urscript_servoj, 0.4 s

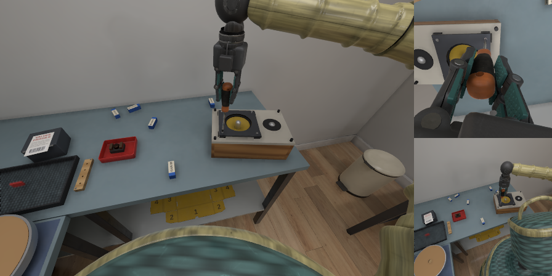R joints 114 35 92 112 -66 -97 -84, 600 -32 288, 0 -1 -100, 29 96 -1, 30. Torso joints 518. Base. Head 3 46. Camera 130 4 568, 69 4 -72, 6 -100 0
servoj([1.9879, 0.6095, 1.6054, 1.9600, -1.1502, -1.6991, -1.4606])
rq_move(186)
set_torso([0.518])
set_base([0.000, 0.000, 0.0000])
set_head([0.0580, 0.8018])

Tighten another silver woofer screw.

servoj([2.0870, 0.6054, 1.4820, 1.9598, -1.0911, -1.6209, -0.6282])
rq_move(255)
set_base([0.000, 0.000, -0.0001])
